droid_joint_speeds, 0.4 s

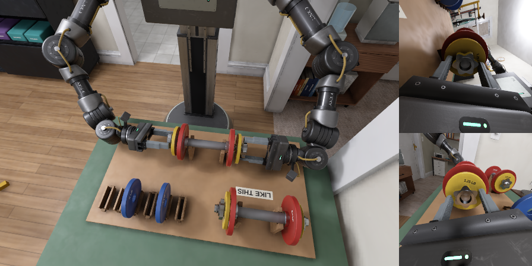R joints 64 23 -111 66 27 45 -129, 573 5 907, -1 100 0, 91 1 40, 61. L joints 56 45 -89 56 0 78 -59, 571 265 907, 0 -100 1, -43 0 90, 61. Torso joints 754. Camera 921 171 1500, -55 -9 -83, -15 99 -1

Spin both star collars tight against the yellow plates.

[0.11, -0.09, -0.40, -0.09, 0.51, -0.12, -1.36, 0.45, 0.01, -0.03, 0.21, -0.06, -0.77, -0.01, 1.11, 0.45, 0.000]
